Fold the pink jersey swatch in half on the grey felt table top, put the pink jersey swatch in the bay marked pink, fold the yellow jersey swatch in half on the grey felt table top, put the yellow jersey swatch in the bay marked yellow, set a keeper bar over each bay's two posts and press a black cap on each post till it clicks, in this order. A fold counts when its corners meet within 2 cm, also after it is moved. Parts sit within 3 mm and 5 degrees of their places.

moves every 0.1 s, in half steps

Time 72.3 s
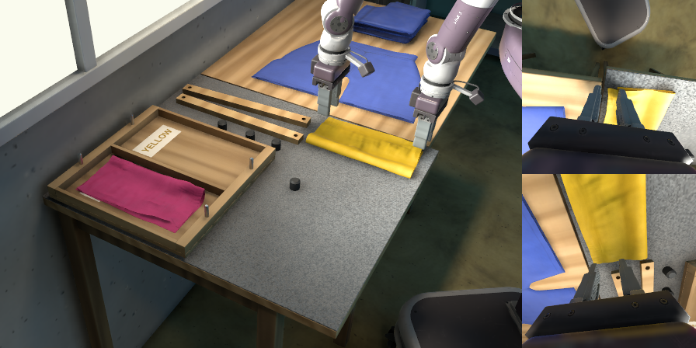C539 R550701550502600503449503414037e581580546 L603712533497600495450494414030e622592510

L502516499
hold
hold
L500502494500500500491
L498502491500500500484
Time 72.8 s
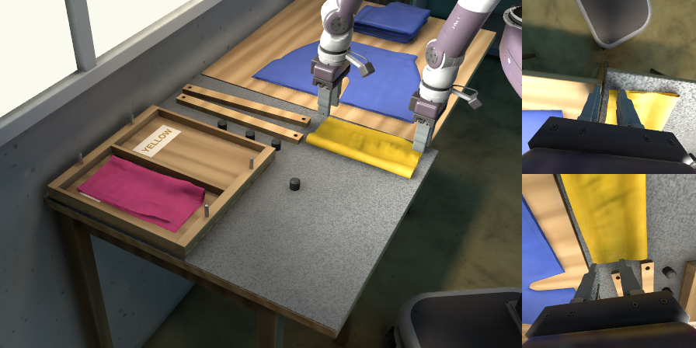C539 R550701550502600503449504414037e581580546 L603713533497600495449494414029e622594510

R502498499 L497502489
L498502491500500502495
L497502489
L497502489500500500495
L497500489
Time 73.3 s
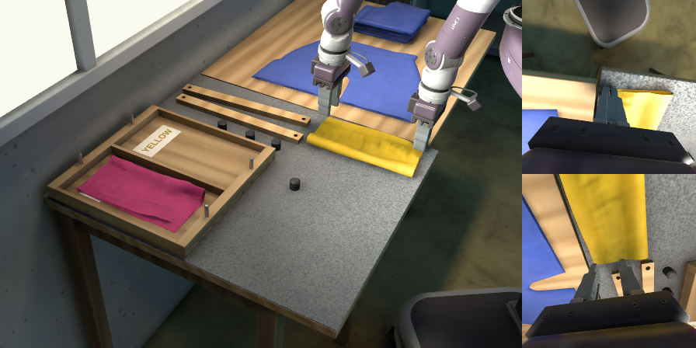C539 R550701550502600503449504414037e581580546 L602713532497600495450494414002e621593509

L498500491
L500500492
L501496494
L500484494
L498468491
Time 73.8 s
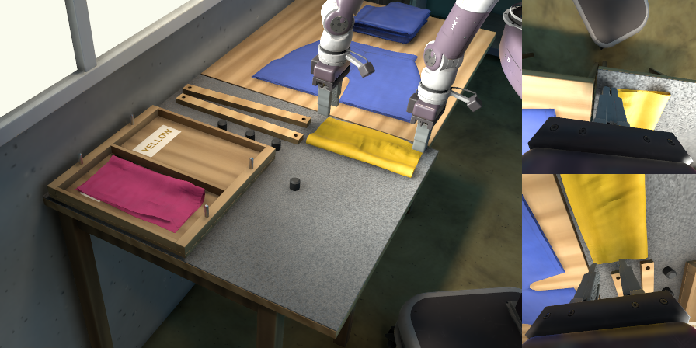C539 R550701550502600503449504414037e581580546 L601712530497600495450494414002e620592508

L494458484
L488456476
L488462476
L492472482
L499486489
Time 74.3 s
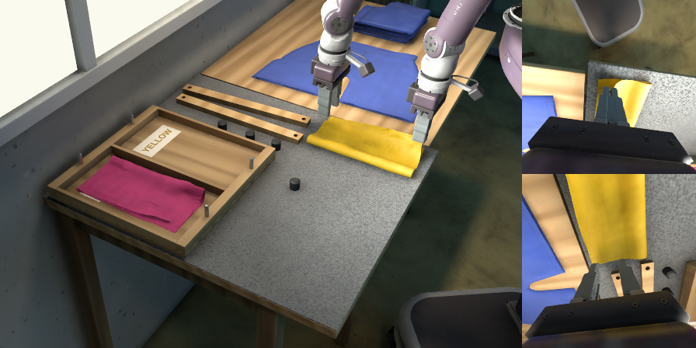C539 R550701550502600503449504414037e581580546 L599703526497600495450494414002e619583504

L501494496
hold
hold
hold
hold
R510512511498500501496
